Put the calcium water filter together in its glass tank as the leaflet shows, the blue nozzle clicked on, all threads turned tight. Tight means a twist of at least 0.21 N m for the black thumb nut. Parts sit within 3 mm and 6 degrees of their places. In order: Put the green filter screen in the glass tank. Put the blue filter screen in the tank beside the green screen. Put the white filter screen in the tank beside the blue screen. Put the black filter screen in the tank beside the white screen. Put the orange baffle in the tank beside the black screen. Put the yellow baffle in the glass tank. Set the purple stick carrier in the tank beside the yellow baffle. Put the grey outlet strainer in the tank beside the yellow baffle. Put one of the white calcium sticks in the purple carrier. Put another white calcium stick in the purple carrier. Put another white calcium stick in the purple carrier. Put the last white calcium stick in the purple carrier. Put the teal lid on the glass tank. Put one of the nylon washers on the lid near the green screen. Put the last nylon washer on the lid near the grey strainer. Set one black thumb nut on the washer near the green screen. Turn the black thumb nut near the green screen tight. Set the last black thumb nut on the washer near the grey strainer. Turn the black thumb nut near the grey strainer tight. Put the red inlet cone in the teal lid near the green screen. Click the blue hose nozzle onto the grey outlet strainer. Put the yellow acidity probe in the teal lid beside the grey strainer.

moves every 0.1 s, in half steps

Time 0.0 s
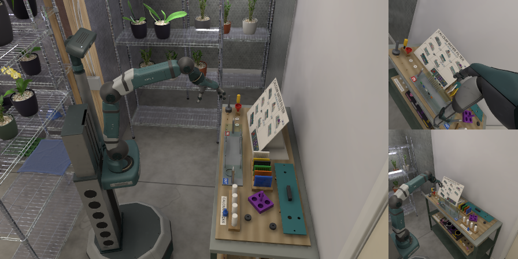C540 R514719572500600501599500516096t515488623i521606624m504606625e402691549

hold
R500498500
R500492500e500492500
R500484500e500484500
R500476500e500474500
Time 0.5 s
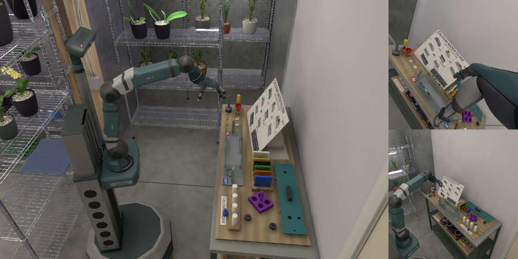C540 R514717572500600501599500517096t515488623i521606624m504606625e402689549

R500470500e500468500
R500462500e500460500
R500454498e500458500
R500448498e502456500
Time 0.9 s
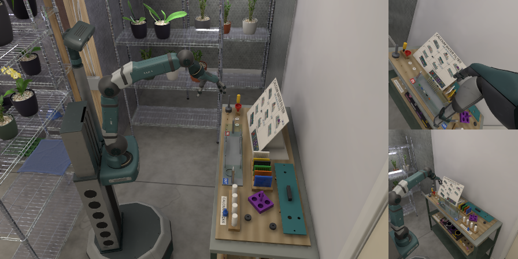C540 R514710572500600501599500517096t515488623i521606624m504606625e402682549

R500448500e502456500
R500450500e502456500
R500454500e500456500
R500458500e500456500
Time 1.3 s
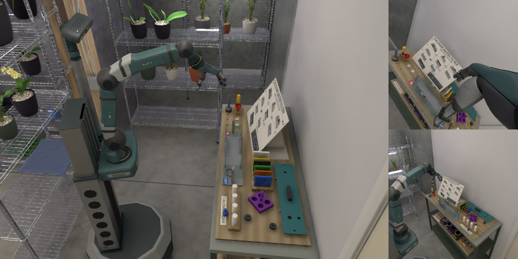C540 R514698572500600501599500516096t515488623i521606624m504606625e402672549

R500458500e500456500
R500454500e500456500
R500456500e500456500
R500458500e500456500
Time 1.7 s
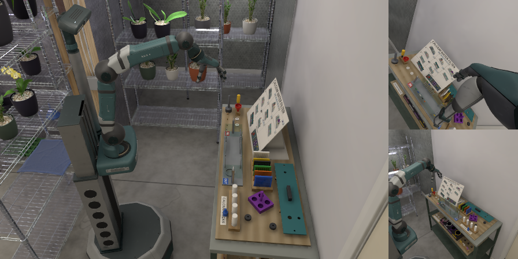C540 R514689572500600501599500516096t515488623i521606624m504606625e402663549

R500458500e500456500
R500456500e500456500
R500458500e500456500
R500456500e500456500
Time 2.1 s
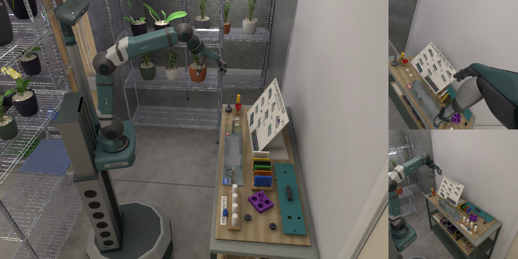C540 R514680572500600501599500517096t515488623i521606624m504606625e402654549

R500456500e500456500
R500458500e500456500
R500456500e500456500
R500454500e500456500
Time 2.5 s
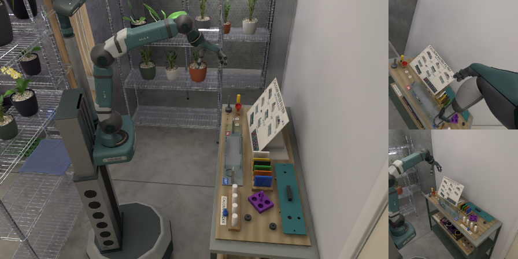C540 R514672572500600501599500517096t515488623i521606624m504606625e402645549

R500456500e500456500
R500458500e500456500
R500456500e500456500
R500456498e500456500
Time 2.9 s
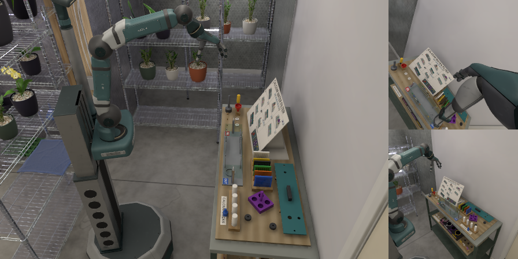C540 R514662572500600501599500517096t515488623i521606624m504606625e402636549

R500458498e500456500
R500456500e500456500
R500454500e500456500
R500456500e500456500
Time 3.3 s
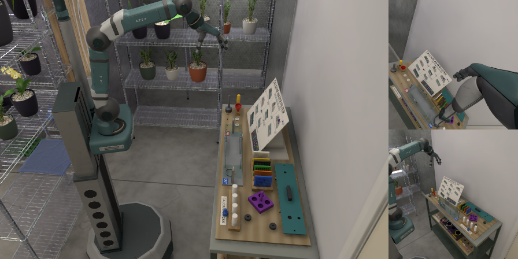C540 R514654572500600501599500516096t515488623i521606624m504606625e402626549

R500458500e500456500
R500456500e500456500
R500456500e500456500
R500460500e498456500
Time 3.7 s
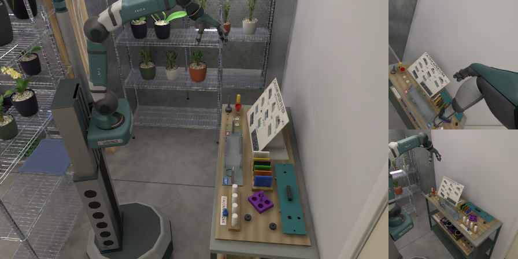C540 R514643572500600501599500516096t515488623i521606624m504606625e402617549

R500468500e496456500
R500476500e496466500
R500486500e498480500
R500494500
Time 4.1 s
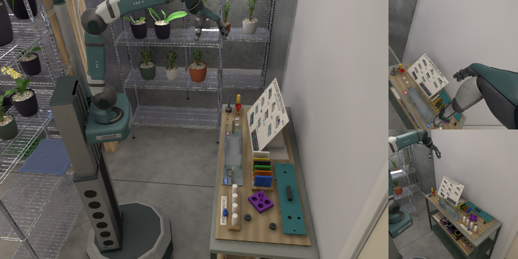C540 R514638572500600501599500517096t515488623i521606624m504606625e402610548

hold
hold
B500500499
B500500497
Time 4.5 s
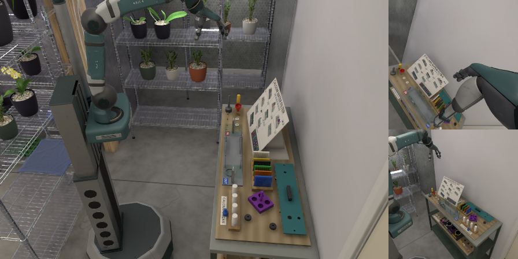C540 R514638572500600501599500516096t515488623i521606624m504606625e402610548

B500500492
B500500487
B500500482
B500500478
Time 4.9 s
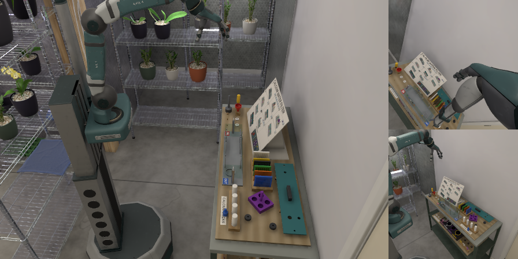C540 R515638567500600501599500512096t515488623i521606624m504606625e402610548

R500498498 B500500473
B500500469
R500500498 B500500465
B500500461
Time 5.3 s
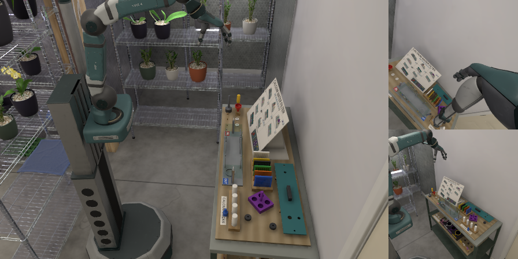C540 R516638554500600501600500503096t515488623i521606624m504606625e402610546

B500500457
B500500453
B500500449
B500500446
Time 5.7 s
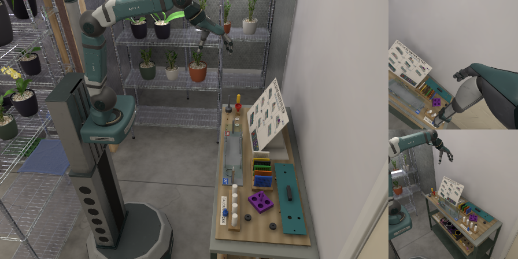C540 R516638534500600501599500489096t515488623i521606624m504606625e402610543

R500500498 B500500442
B500500438
B500500434
B500500432
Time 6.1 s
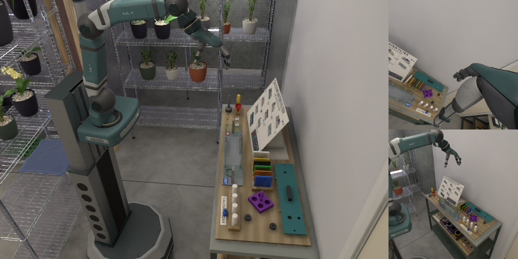C540 R512638509500600500596500471096t515488623i521606624m504606625e401610539

B500500429
B500500426
B500500423
B500500421
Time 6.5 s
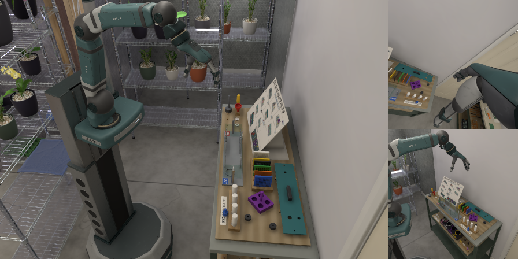C540 R501638482500600500587500451096t515488623i521606624m504606625e399610534

R498498498 B500500419
B500500417
B500500415
B500500414
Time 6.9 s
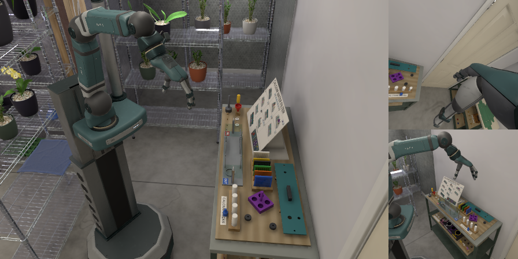C540 R482638454500600500573500431096t515488623i521606624m504606625e396610529

B500500412
B500500411
B500500409
B500500409
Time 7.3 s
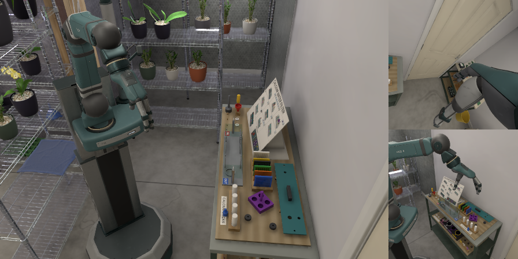C540 R459638433500600500555500417096t515488623i521606624m504606625e392610525

B500500409
B500500409
B500500409
B500500409
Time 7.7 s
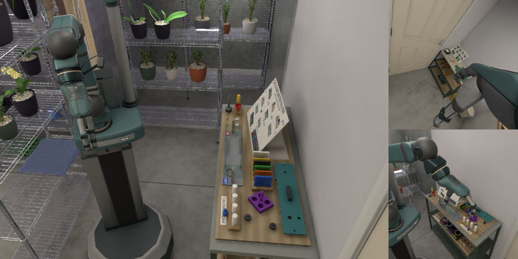C540 R422638414500600500529500404096t515488623i521606624m504606625e386610523

B500500409
B500500410
B500500411
B500500412
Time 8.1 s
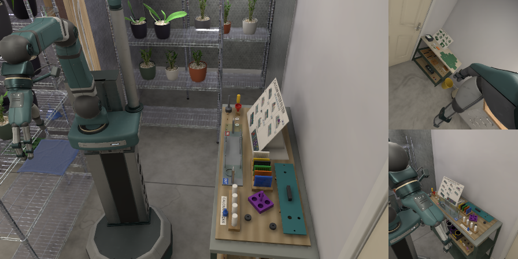C540 R387638408500600500503500400096t515488623i521606624m504606625e380610522

B500500413
B500500415
B500500417
B500500419
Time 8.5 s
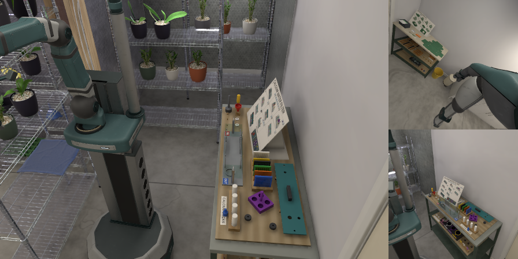C540 R354638410500600500478500402096t515488623i521606624m504606625e375610522

B500500422
B500500424
B500500427
R500500500 B500500430
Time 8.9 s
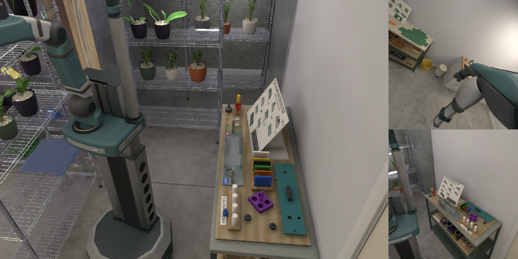C540 R328638417500600500460500408096t515488623i521606624m504606625e370610524

B500500432
B500500436
B500500439
B500500443
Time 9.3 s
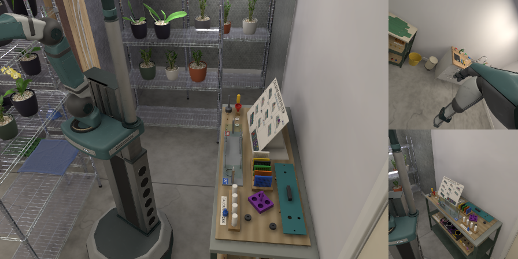C540 R305638429500600500443500418096t515488623i521606624m504606625e366610526

B500500447
R500500500 B500500450
B500500454
B500500458
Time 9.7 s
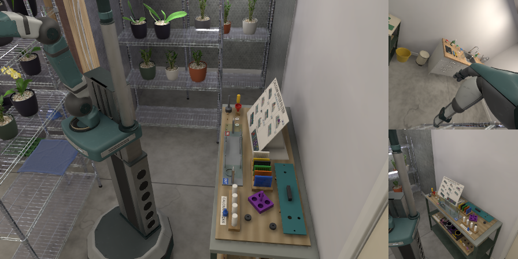C540 R287638442500600499431500428096t515488623i521606624m504606625e363610528

B500500462
R500500500 B500500467
B500500471
B500500476
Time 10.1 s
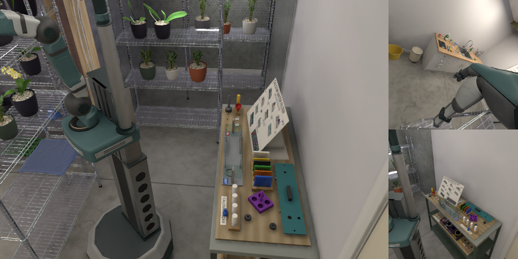C540 R278638451500600499424500435096t515488623i521606624m504606625e361610529

B500500480
B500500484
R502500500 B500500488
B500500493
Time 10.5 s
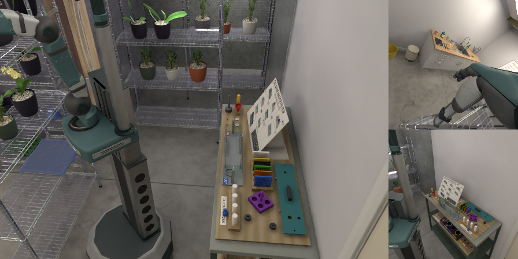C540 R274638455500600499422500438096t515488623i521606624m504606625e361610530

hold
hold
hold
B498500502
B492500506
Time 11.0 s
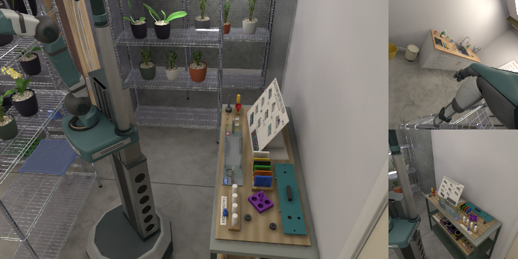C540 R274638456500600499421500438096t515488623i521606624m504606625e361610531

B484500513
B476500520
R506498502 B469499526
B462499532
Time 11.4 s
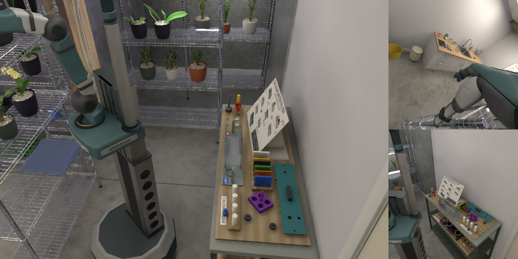C540 R283638456500600499424500435096t515488623i521606624m504606625e369610535

B455499536
B449498540
B443498546
R504498502 B439497550
